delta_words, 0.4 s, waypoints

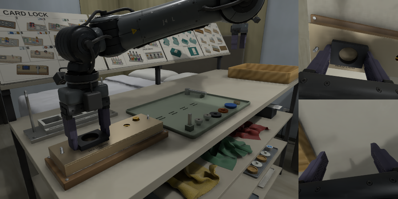R 494 49 1113, 0 100 0, -73 0 -69, 94. L -146 211 408, -1 100 1, 73 0 69, 70. Base. Camera 271, -1 29 96, 100 3 0

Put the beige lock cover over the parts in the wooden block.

R right 0 L away 1 tipaway 0 open 15 B500500500
